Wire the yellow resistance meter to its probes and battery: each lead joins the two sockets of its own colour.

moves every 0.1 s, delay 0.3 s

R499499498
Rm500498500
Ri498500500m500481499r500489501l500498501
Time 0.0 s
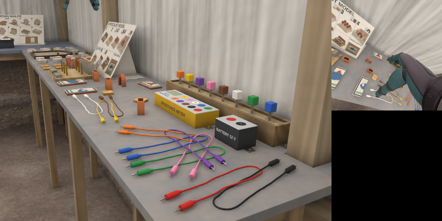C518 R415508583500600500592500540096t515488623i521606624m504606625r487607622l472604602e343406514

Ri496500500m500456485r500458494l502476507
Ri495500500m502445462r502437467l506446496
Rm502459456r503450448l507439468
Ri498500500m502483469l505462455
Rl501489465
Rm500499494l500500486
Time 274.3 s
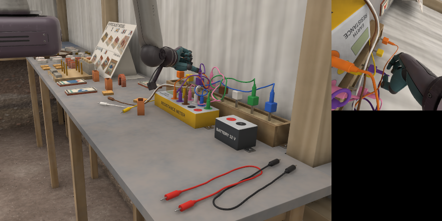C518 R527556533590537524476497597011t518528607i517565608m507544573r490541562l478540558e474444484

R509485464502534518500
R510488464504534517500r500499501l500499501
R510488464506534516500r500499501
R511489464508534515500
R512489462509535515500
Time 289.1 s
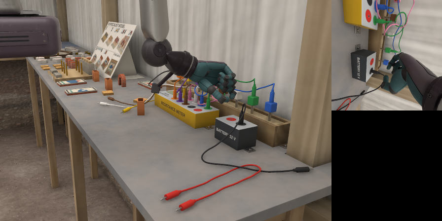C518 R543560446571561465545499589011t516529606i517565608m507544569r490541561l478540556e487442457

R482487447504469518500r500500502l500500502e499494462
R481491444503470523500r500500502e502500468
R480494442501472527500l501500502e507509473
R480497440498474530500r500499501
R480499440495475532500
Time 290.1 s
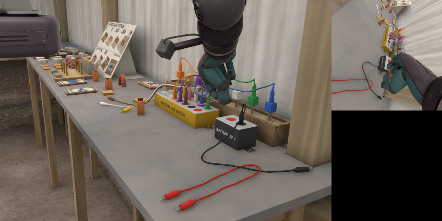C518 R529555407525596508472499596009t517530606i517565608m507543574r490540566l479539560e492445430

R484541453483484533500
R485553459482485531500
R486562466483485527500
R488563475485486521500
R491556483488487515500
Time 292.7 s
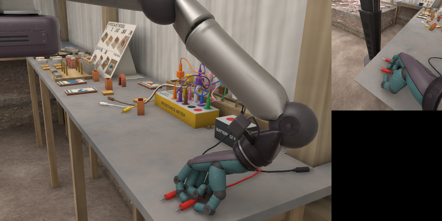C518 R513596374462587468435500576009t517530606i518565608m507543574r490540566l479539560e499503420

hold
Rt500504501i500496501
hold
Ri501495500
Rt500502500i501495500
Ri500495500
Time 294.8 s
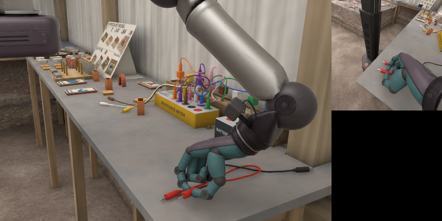C518 R513588374468591473435500576000t518535606i520556608m507543565r491540558l479540553e501493423

hold
R499498501
R500488504503503496500m500501500r500502499
R501474509507506492500
R502459519511509486500e500443502
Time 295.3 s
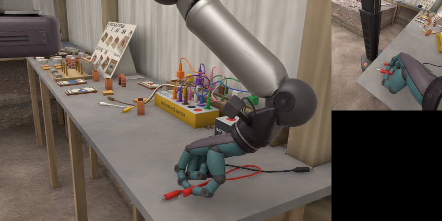C518 R513587374468591473435500576000t518535606i519556607m507545563r490541556l478541551e501493423

R502448529514512482500e496429507
R501444541515513479500t501510495i502491495e490419513
R499443549514514478500t501512493i502489493
R498445554513514477500t501514492i502487492
R497448557513515477500t502516491i501485490
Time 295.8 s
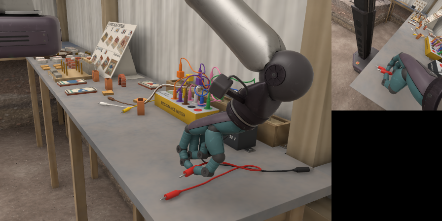C518 R515572383484598490446500584001t518535606i519556608m507545563r490543556l478542551e501471425

R500454560513515475500t503518489i501484488
R505461564512516474500t503520488i502482487
R513471567511517472500
R520481569510517471500i504482487
R525489570509517469500
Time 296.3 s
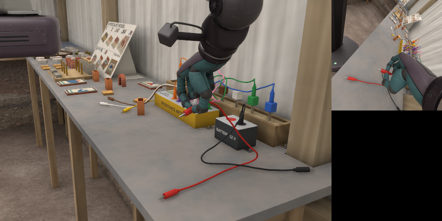C518 R517552407519598508464499593000t518536606i519556607m507545563r490543556l478542551e489440433

R528495569508517469500
R530502568506518468500
R533509564504519469500e505507518
R536520558502519470500e519526523
R538532549500519472500
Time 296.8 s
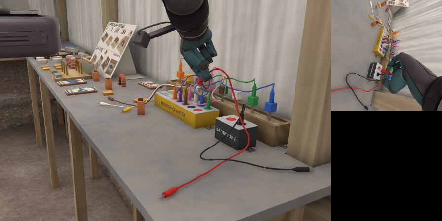C518 R527546433556582511485497599000t518536606i519556608m507545563r490543556l478542551e480428439

R536545536499516474500
R531552523498513478500
R522551510498508483500
R513543501499504488500
R506528498
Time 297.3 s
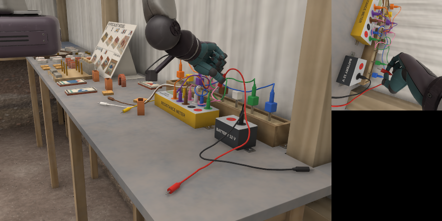C518 R545558455586551493511496599000t518536606i519556608m507545563r490543556l478542551e491444448

Rt502515491i503485490m500500499
Rt501511494i502489493r500501499l500501499
Rt501508496i501492495
hold
hold
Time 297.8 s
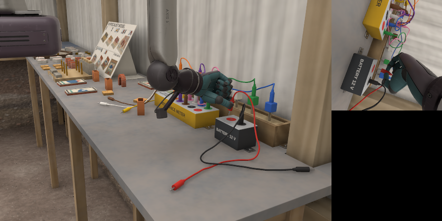C518 R548569455590542489514496599000t518536606i520556608m507545562r490543555l478542551e497459449

hold
hold
R500500499
Ri502492495m500500501r500499501l500499501
hold
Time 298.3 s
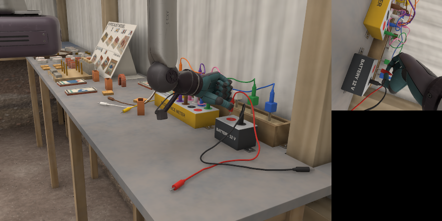C518 R548569456590542489514496599000t518535606i519556608m507545562r490544555l478543550e497460449

hold
hold
R499502499498501493500
R499504499497501488500
R498505500496501489500
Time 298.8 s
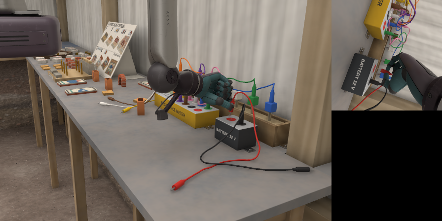C518 R549570455590542489514496599000t519535606i519556608m507545563r490543556l478542551e497460449

R499504500498500493500
R499506500499500497500
R499509499
R499508499
hold
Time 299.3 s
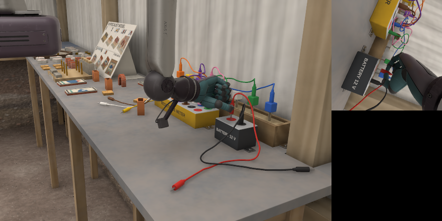C518 R549571455594531488514497599000t519535606i519556608m507545563r490543556l478542551e499466450

Rt502510495i501489494l501500500
Rt503512493i502487492
Rt503515492i503486491
Rt503517490i503484489
Rt503518489i504483488
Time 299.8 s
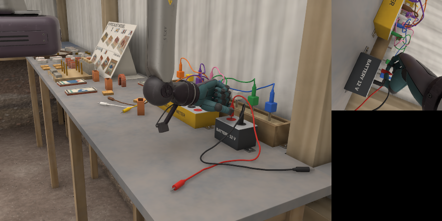C518 R549573455594531487514497599000t518536606i519556608m507545563r490543556l478542551e499468450

Rt504519488i504482487
hold
R499504499t504521487i505480485
R498508498
R498512498t504521486
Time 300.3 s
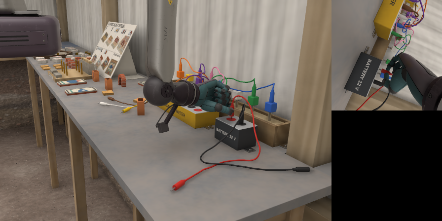C518 R549573455594531487514497599000t518536605i519556607m507545563r490543556l478542551e499468450

R498513497
R497514497
R497515496
R498512496t503521486
R497512496
